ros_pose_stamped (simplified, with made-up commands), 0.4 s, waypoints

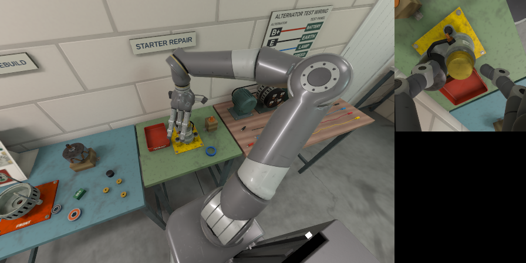R 499 -61 191, 0 0 -100, -72 69 0, 66, tips 0 -46 176, 30 122 160, 0 44 178, -30 123 159. Camera 9 122 721, 58 -29 -76, -45 -89 0
pose: {position: {x: 0.4991, y: -0.0609, z: 0.1914}, orientation: {x: 0.393, y: -0.919, z: 0.001, w: 0.001}}
gripper: {position: 0.0663}
thumb: {thumb_x: 0.0000, thumb_y: -0.0460, thumb_z: 0.1762}
index: {index_x: 0.0303, index_y: 0.1219, index_z: 0.1596}
middle: {middle_x: 0.0000, middle_y: 0.0436, middle_z: 0.1775}
ring: {ring_x: -0.0303, ring_y: 0.1230, ring_z: 0.1586}

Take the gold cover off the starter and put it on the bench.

pose: {position: {x: 0.4989, y: -0.0612, z: 0.1905}, orientation: {x: 0.393, y: -0.919, z: 0.001, w: -0.001}}
gripper: {position: 0.0491}
thumb: {thumb_x: 0.0000, thumb_y: -0.0355, thumb_z: 0.1762}
index: {index_x: 0.0303, index_y: 0.1258, index_z: 0.1559}
middle: {middle_x: 0.0000, middle_y: 0.0341, middle_z: 0.1785}
ring: {ring_x: -0.0303, ring_y: 0.1258, ring_z: 0.1558}
